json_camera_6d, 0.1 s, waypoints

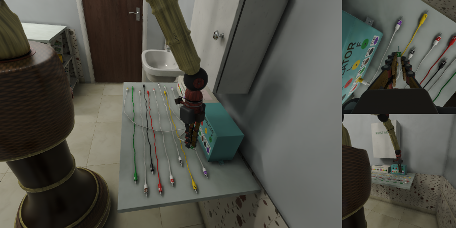R 80 120 724, -1 86 51, -74 34 -58, 11. Base. Camera 604, 11 -79 -60
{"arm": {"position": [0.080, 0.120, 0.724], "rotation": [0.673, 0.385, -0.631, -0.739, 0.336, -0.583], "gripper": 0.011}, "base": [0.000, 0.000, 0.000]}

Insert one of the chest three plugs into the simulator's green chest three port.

{"arm": {"position": [0.079, 0.103, 0.739], "rotation": [0.837, 0.293, -0.463, -0.548, 0.457, -0.701], "gripper": 0.000}, "base": [0.001, 0.000, 0.000]}
